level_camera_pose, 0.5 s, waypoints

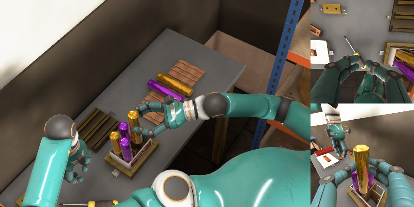R -115 975 633, -97 21 -7, -8 -1 100, 26, tips 0 -22 145, 12 21 146, -12 21 146. L -282 1032 504, 0 100 -1, 61 1 80, 13, tips 0 16 146, 12 -15 146, -12 -14 147. Base. Camera 1190, -5 81 58, 100 6 0
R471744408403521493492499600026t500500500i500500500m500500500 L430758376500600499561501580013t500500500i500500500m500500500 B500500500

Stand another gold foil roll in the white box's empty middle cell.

R468751409403522492492500600011t500517494i500486496m500487496 L430758376500600499561501580014t500501501
